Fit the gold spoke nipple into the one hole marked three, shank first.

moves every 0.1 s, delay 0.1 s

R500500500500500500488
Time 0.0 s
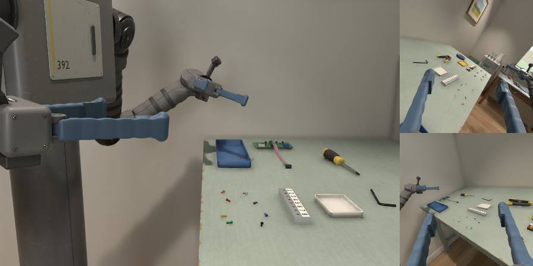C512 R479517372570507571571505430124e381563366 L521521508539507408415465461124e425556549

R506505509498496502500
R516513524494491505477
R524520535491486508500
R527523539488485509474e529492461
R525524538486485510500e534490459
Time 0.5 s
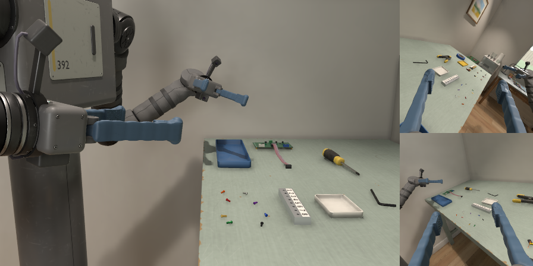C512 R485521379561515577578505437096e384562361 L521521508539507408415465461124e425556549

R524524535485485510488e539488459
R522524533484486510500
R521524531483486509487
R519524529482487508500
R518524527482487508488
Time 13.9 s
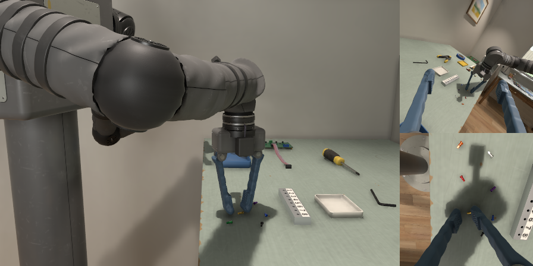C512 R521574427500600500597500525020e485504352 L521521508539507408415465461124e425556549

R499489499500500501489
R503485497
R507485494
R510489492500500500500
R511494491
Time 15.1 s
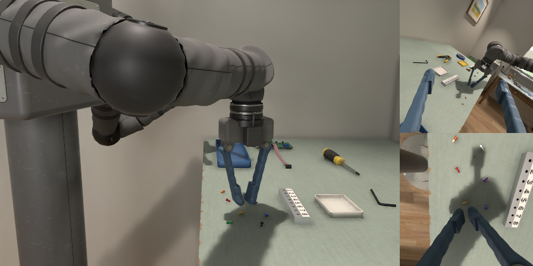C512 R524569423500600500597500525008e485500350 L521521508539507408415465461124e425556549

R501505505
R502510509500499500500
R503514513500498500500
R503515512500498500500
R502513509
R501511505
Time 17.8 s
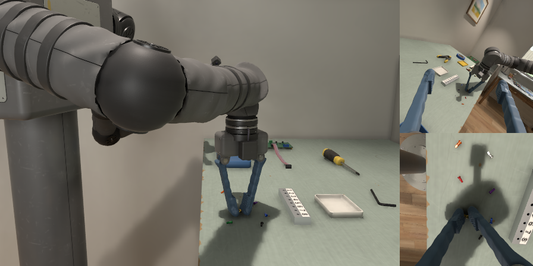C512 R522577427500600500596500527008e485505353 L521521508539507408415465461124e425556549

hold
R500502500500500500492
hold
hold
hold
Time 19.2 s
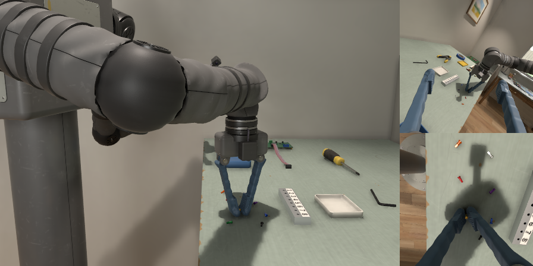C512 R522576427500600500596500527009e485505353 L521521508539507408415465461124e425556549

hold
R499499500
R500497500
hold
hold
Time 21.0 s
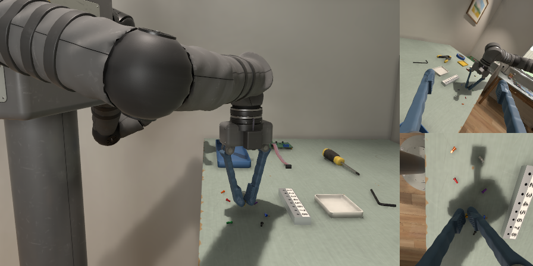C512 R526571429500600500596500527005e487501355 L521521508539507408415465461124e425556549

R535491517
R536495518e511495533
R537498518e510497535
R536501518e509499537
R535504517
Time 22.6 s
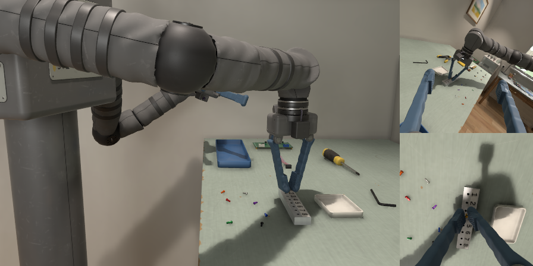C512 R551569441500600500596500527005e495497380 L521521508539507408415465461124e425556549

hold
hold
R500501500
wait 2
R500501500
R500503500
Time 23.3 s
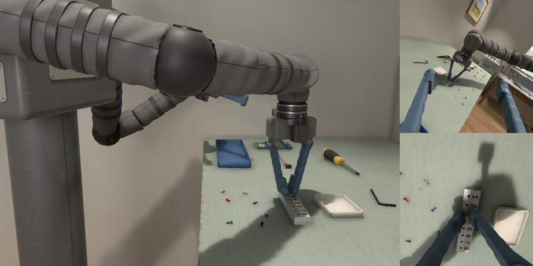C512 R551571442500600500596500527005e495498381 L521521508539507408415465461124e425556549

R500504500
R500505500
hold
hold
hold
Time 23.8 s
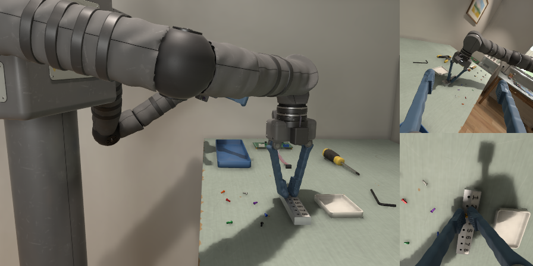C512 R551573442500600500596500527005e495499381 L521521508539507408415465461124e425556549

R500501500500500500507
hold
hold
hold
R499501500
R499496500
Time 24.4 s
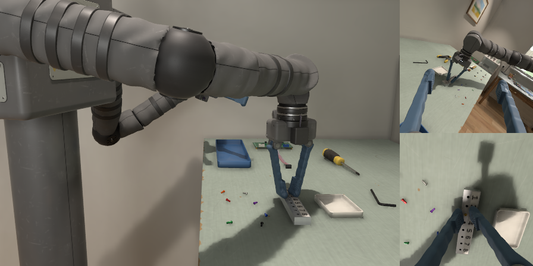C512 R551572442500600500596500527012e495499381 L521521508539507408415465461124e425556549

R498490499
R494489498
R489493496
R489501497
R493506498
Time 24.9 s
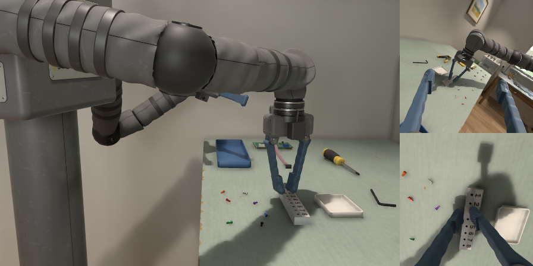C512 R549570441500600500596500527013e495498379 L521521508539507408415465461124e425556549

R498508500
R500507500
hold
R500502500
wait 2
R500493500500500500503
R499484500500500499513
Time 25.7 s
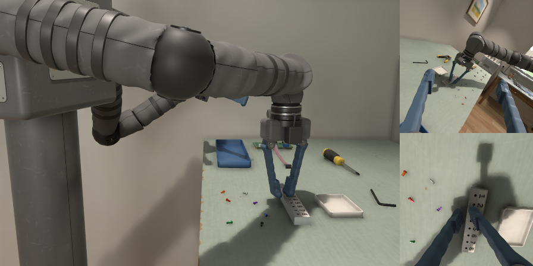C512 R548572441500600500596500527013e494499377 L521521508539507408415465461124e425556549

R498473499503500493500e498493479
R496467498505500486519e494497464
R493465496507500480500
R489465496508500478511
R483466494509500478500e484494449
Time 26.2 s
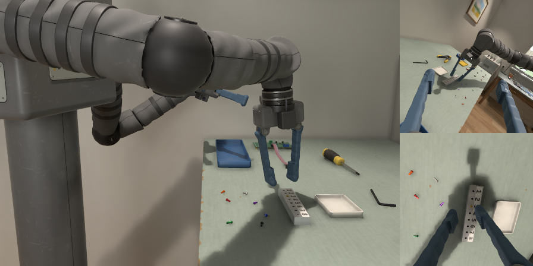C512 R547562440513599504595486527036e493497368 L521521508539507408415465461124e425556549

R479468493509500478510e484486450
R474471490508500478500e483479451
R470475490508499478511e481483455
R466479488508499478500e478492457
R465482488508499480500e481478463
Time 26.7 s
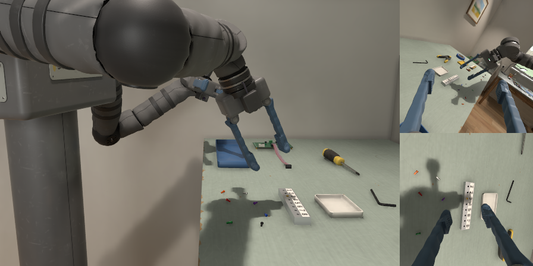C512 R538549437545588515585453523066e486492347 L521521508539507408415465461124e425556549

R473488492506500486500e488474476
Re495477488
R495499499
hold
hold
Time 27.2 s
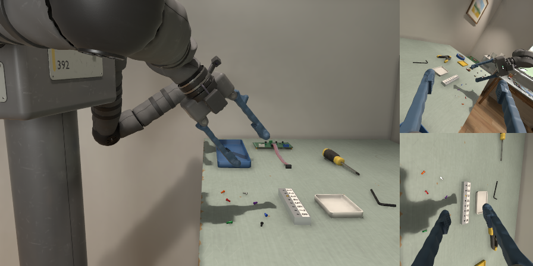C512 R528544434561576522574436519066e481485337 L521521508539507408415465461124e425556549

hold
hold
hold
hold
hold
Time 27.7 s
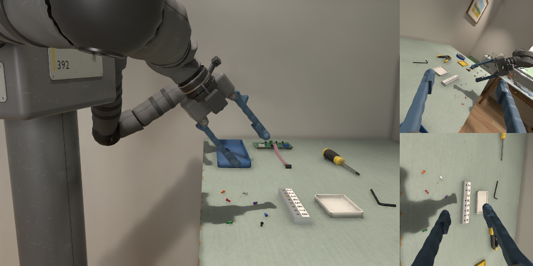C512 R528544434561577522574436519066e481485337 L521521508539507408415465461124e425556549

hold
hold
hold
hold
hold
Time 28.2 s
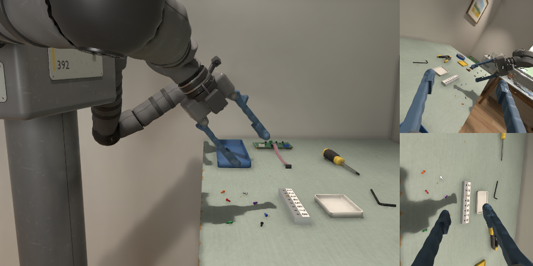C512 R528544434561577522574436519066e481485337 L521521508539507408415465461124e425556549

done
